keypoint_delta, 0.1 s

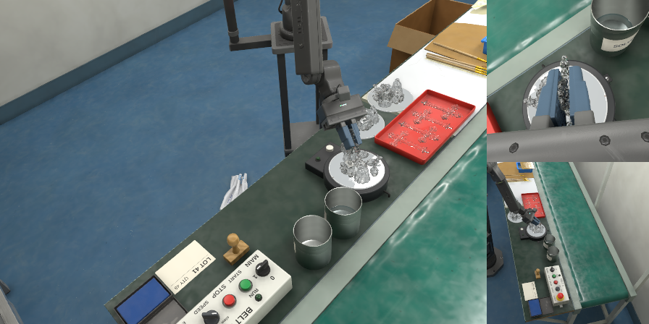R 169 661 711, 23 58 -78, -96 0 -28, 8. Camera 1550, -9 69 71, 99 14 0

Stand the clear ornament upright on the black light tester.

R500501500538500512463499490
